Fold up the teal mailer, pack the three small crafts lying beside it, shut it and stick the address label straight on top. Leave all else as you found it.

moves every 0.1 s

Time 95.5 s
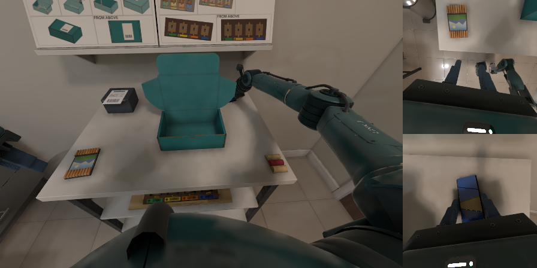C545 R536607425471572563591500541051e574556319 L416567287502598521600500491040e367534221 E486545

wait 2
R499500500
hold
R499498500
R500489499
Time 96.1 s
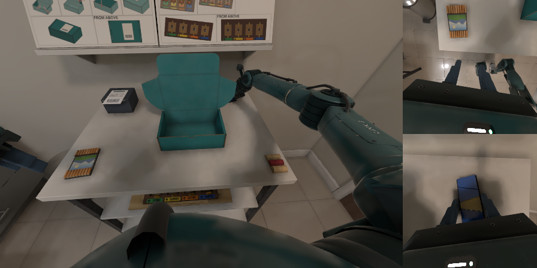C545 R536607425471572563591500541051e574556319 L416567287502598521600500491040e367534221 E486545

R502477496500501500500e514484498
R507467487e529478493
R512462475499501500500e541477487
R517465463497502501500e547478481
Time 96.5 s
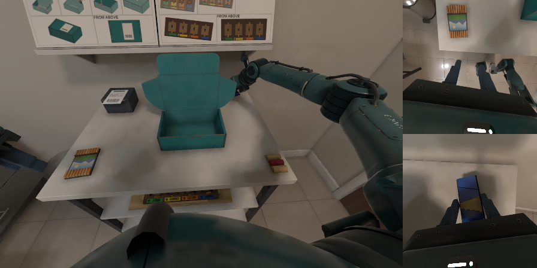C545 R539594419472572563592500540051e586547316 L416567287502598520600500491040e367534221 E486545

R519470454496503501500e549481474
R520476449496504500500e546486471
R519480447496505499500e540487469
R515484446495506498500
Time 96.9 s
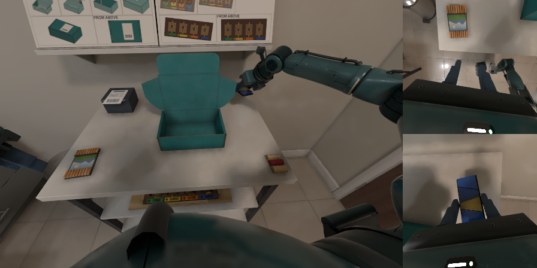C545 R547583397476575561594502534051e606540304 L416567287502598520600500491040e367534222 E486545

R512486443495508497500
R508487441495509497500
R503488442494510496500
R496490442493511495500
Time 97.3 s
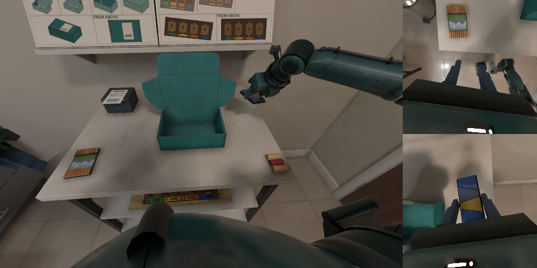C545 R550577375485580558597501524051e616538294 L416567287502598521600500491040e367534222 E486545

R489491444492511495500
R478491448491510495500e487486514
R466492455491508496500
R455493468491506497500
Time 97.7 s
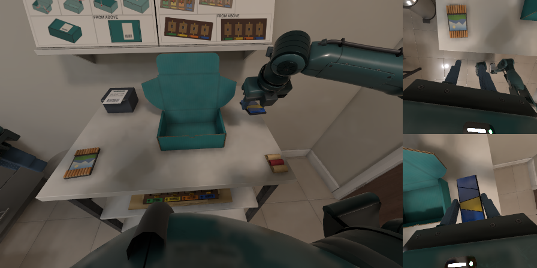C545 R541573349500588548600496507051e611533299 L416567287502598521600500491040e367534222 E486545

R447495479491504498500
R442495488493502499500
R440496494493501501500e444489531
R441497499493500502500e446491524
